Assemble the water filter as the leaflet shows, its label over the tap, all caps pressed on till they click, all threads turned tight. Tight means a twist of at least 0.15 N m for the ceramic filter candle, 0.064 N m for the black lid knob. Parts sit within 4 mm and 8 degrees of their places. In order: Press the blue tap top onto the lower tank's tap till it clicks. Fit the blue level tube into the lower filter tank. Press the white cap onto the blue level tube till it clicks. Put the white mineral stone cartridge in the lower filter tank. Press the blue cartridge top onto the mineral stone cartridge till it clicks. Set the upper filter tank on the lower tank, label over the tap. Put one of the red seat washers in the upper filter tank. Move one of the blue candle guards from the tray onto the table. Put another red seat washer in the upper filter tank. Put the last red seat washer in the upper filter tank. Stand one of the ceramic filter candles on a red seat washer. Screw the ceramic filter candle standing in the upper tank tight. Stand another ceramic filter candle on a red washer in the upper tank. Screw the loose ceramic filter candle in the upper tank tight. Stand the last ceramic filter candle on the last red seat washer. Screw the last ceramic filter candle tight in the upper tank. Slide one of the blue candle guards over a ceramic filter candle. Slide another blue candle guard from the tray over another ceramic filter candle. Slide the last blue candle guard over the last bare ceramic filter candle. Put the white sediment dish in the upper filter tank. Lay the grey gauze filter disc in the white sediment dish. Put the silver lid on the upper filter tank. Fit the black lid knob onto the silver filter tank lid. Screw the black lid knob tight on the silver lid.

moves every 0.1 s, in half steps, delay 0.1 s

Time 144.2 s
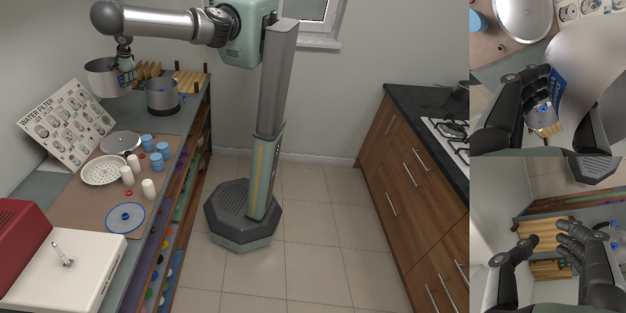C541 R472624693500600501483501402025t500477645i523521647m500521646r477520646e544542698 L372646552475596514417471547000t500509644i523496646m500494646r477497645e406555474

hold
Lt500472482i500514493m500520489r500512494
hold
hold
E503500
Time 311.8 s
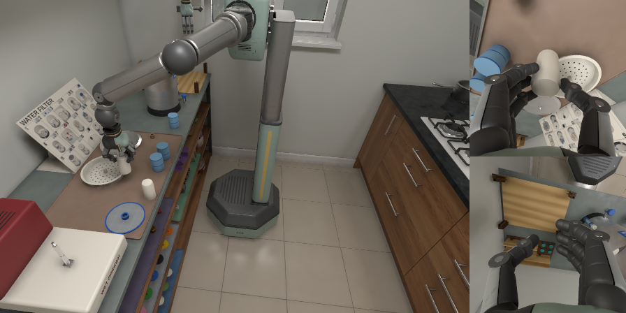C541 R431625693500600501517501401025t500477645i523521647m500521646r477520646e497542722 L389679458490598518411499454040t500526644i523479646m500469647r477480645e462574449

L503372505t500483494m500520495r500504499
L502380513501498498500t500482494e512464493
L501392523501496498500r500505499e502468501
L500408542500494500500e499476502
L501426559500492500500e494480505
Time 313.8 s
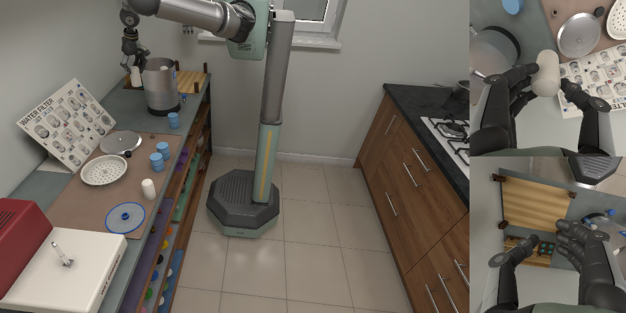C541 R431625694500600501517500401025t500477645i523521647m500521646r477520646e497542722 L385630558482598510448499415040t500526644i523478646m500469647r477479645e433543484

L500488625502478501500e466472628
L499488623500478500500e477472631
L496486624500480500500e484488631
L497486627502480501500e489500633
L497488620501480502500e503498630
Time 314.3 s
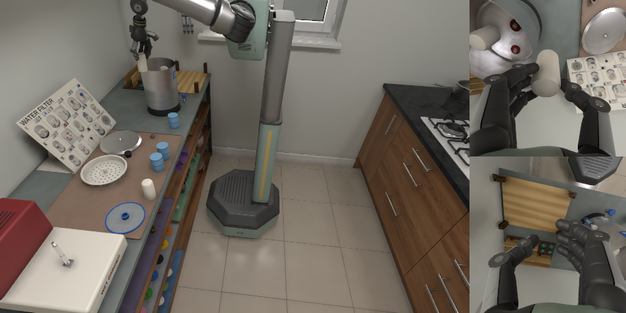C541 R431625694500600500517500401025t500477645i523521647m500521646r477520646e497542722 L384627593481598506466499406040t500526644i523478646m500469647r477479645e424537518

L500496611501482502500e515498630
L501508602502484501500e519512623
L500536577502488501500e511534595
L499568546501492502500
L499588518
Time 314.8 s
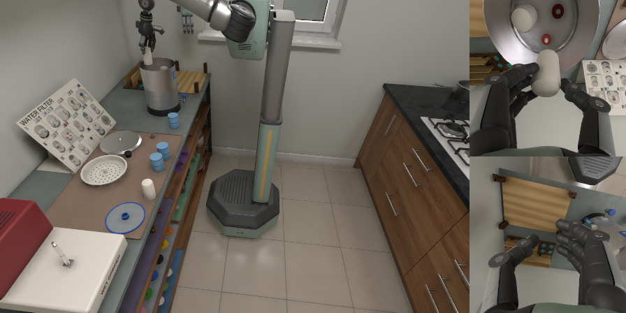C541 R431625694500600500517500401025t500477645i523521647m500521646r477520646e497542722 L384632621480598503480499402040t500526644i523478646m500469647r477479645e427539550

L500592500
L502574494
L504546495
L502518499
L504504499500500500500
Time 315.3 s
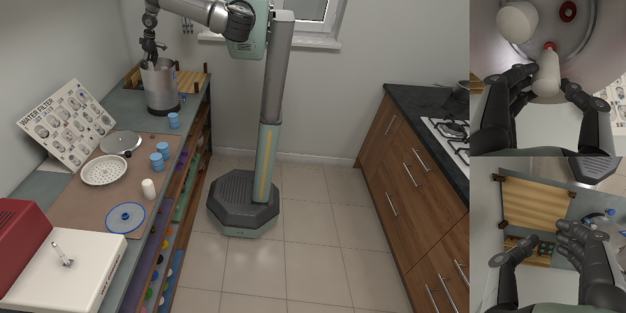C541 R431625694500600500517500401025t500477645i523521647m500521646r477520646e497542722 L383652622480598503481499402040t500526644i523478646m500469647r477479645e425553555

hold
hold
hold
hold
L504496495
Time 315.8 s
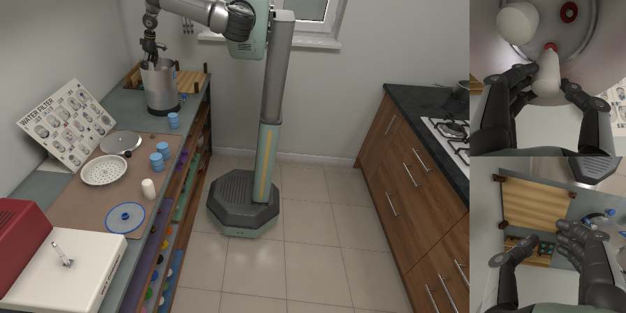C541 R431625694500600500517500401025t500477645i523521647m500521646r477520646e497542722 L383652622480598503481499402040t500526644i523478646m500469647r477479645e425553555

L504496493
hold
hold
L501498496t500483495m500521494
L504504495
L504512493502500499500
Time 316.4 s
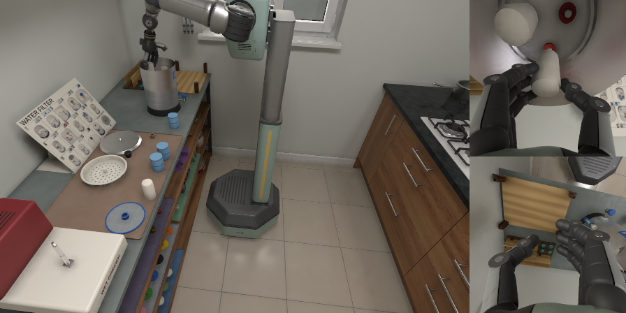C541 R431625694500600500517500401025t500477645i523521647m500521646r477520646e497542722 L383652622480598503481499402040t500526644i523478646m500469647r477479645e424553555

L505522489504500499500
L506528487506500500500
L507526490504500499500
L504518495
L503512497
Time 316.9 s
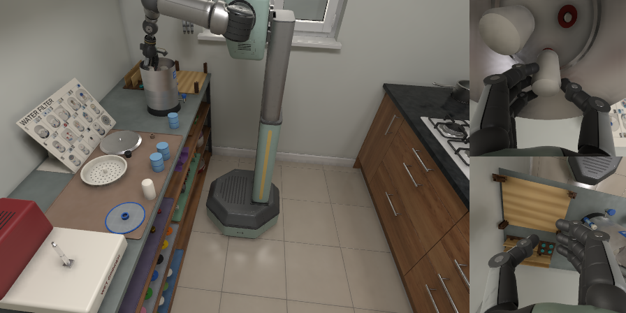C541 R431625694500600500517500401025t500477645i523521647m500521646r477520646e497542722 L384658620480598506481503402040t500527644i523479645m500469647r477480645e422557551

L502506499
hold
hold
hold
Lt500491498i500503500m500510498r500502500
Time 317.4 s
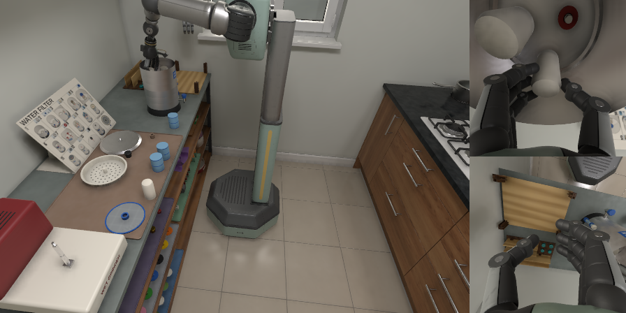C541 R431625694500600500517500401025t500477645i523521647m500521646r477520646e497542722 L384659620480598507481503402040t500527644i523479645m500470647r477480645e422558551

Lt500501500i500501500m500501500r500500501
Li500499500m500499500r500499500
hold
Lt500500499i500498500m500499500r500498500
Lt500501500i500498500m500499500r500498500
Lt500504500i500494500m500495500r500494500
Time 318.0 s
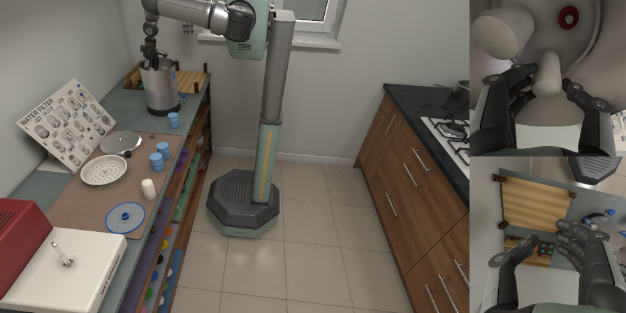C541 R431625694500600500517500401025t500477645i523521647m500521646r477520646e497542722 L384660620481598506481503402044t500529644i523477645m500468647r477478645e422558551

L503498497t500506501i500490501r500491501
Li500492501m500497500r500491501
Lt500502500
L503488497m500502500
L503474497
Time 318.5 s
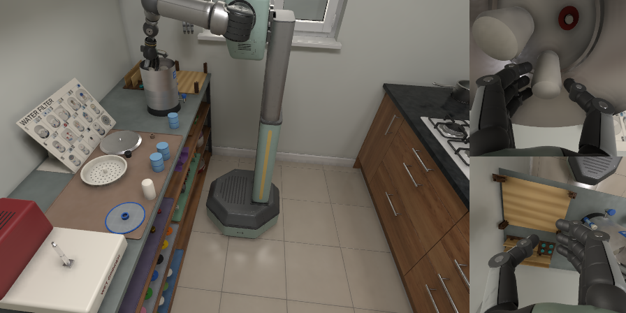C541 R431625694500600500517500401025t500477645i523521647m500521646r477520646e497542722 L384660620481598506481503402053t500534645i523468646m500464647r477469646e422558551

R503498497 L503454497m500503500r500499500
L502436499501496498500
L502444499501484498500t500497500i500503500m500503500r500503500
L502470499499468496500t500493500i500507500m500506500r500507500
L502492499498456493500t500490500i500510500m500509500r500510500
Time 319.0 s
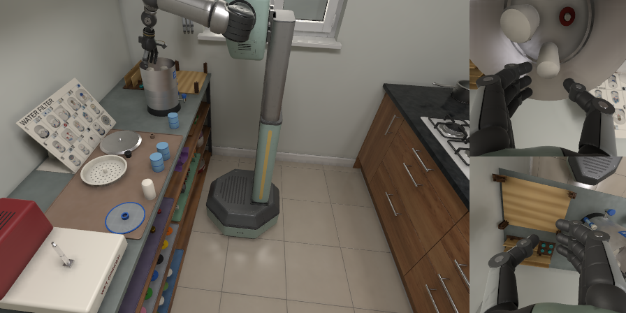C541 R431625694500600500517500401025t500477645i523521647m500521646r477520646e497542722 L384648620481598505490503401048t500533645i523469646m500467647r477469646e423552550

L500498500498452493500t500488500i500511500m500511500r500512500
L502500501500454494500t500489500i500511500m500512500r500512500
L502498499502454494500t500489500i500511500m500512500r500512500e511508533
L503496497502452494500t500493500i500505500m500511500r500505500e514498531
L503496497502452494500i500505500m500506500r500505500e514498529
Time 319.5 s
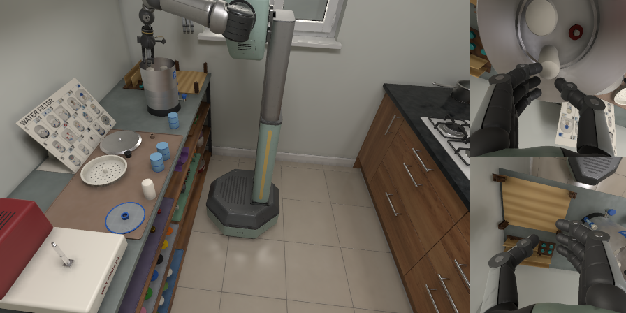C541 R431625694500600500517500401025t500477645i523521647m500521646r477520646e497542722 L384647620488599497534502406018t500518645i523484646m500483647r477485647e425555558

L501496496504454495500i500501500m500501500r500501500
L501496498504454493500t500493498i500504499m500504499r500505499e510504522
L501498498504454493500t500499500i500501500m500502500r500501500
L501498498504454495500t500498500m500502500r500501500e507506517
L503498497506454495500t500490496i500505498m500506498r500505498
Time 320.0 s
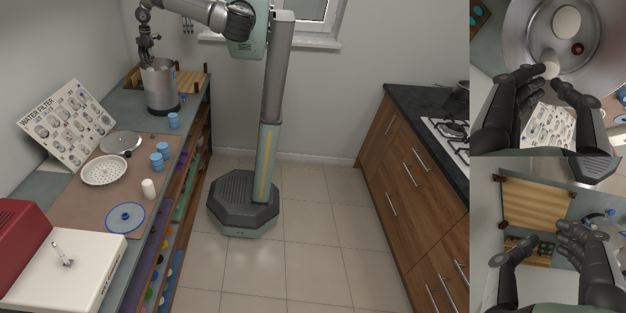C541 R431625694500600500517500401025t500477645i523521647m500521646r477520646e497542722 L384647621496600497572501431007t500513644i523488646m500489647r477489646e428555563

L503496497505454497500t500500501i500501500m500500499r500499500e501508504
L504506495505460497500m500499500
L504516495503476497500r500497501
L504524495502490499500i500499501
L503528497
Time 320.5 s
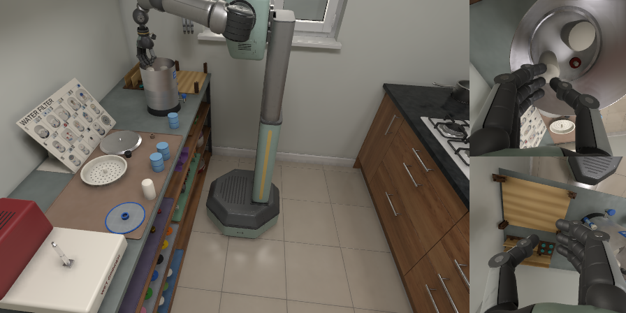C541 R431625694500600500517500401025t500477645i523521647m500521646r477520646e497542722 L384649621500600500591500458006t500512645i523489646m500489646r477489646e427557562

L503522497500500500500
L503516497
L505514497500516500500
L505514497500544500500
L503514497498574499500
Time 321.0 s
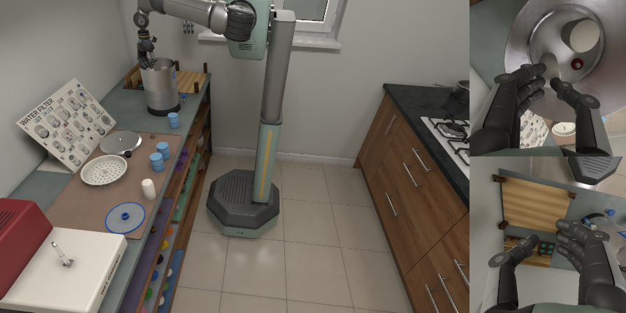C541 R431625694500600500517500401025t500477645i523521647m500521646r477520646e497542722 L384652621499600500587501451007t500513645i523488647m500489646r477489646e427560562

L502514499498600499500m500499501
L503514497501612498500
L503514497501616498500m500499502e508480509
L503514497498616499500e509484511
L503514497498616499500m500498502e507494511
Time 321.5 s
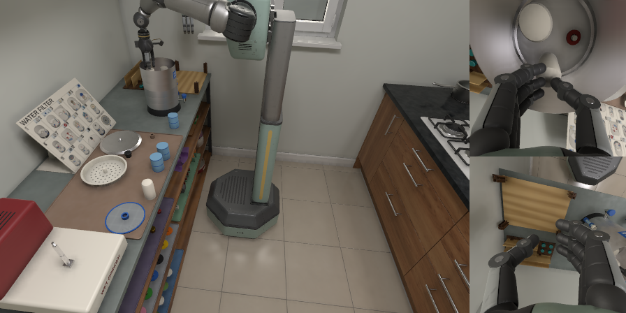C541 R431625694500600500517500401025t500477645i523521647m500521646r477520646e496542722 L384652621500600500509500400007t500513645i523488647m500489646r477489646e428554564

L504514495501612498500e501504504
L502514494501612498500e499506502
L502514494500610500500m500497503e499512504
L501514496498610499500e500516506
L501514496498610499500m500497503e500514506
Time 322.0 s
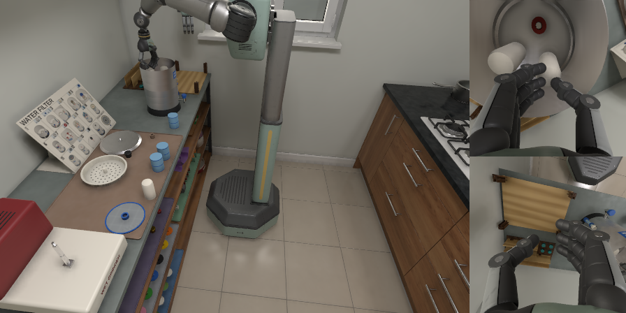C541 R431625694500600500517500401025t500477645i523521647m500521646r477520646e496542722 L384652621499600500418500443007t500514645i523488647m500490646r477489646e429552564

L502514494498612499500t500499500e501508504
L502514494498612499500m500496503e501508504
L502514494498610499500m500495503e502508507
L502514494498612499500e500514506
L500514494500610500500e499510504
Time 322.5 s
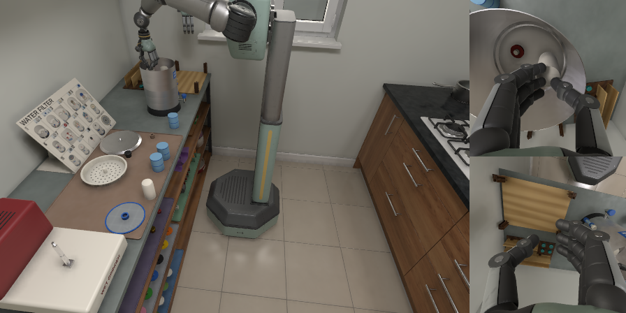C541 R431625694500600500517500401025t500477645i523521647m500521646r477520646e496542722 L384653621500600500410500543006t500513645i523488647m500490646r477489646e429552564

L500514494500610500500e499506502
L500514494500612500500e499512504
L499514496498614499500m500495504e500516506
L499514496500614500500e500512506
L499514496500612500500e501506504
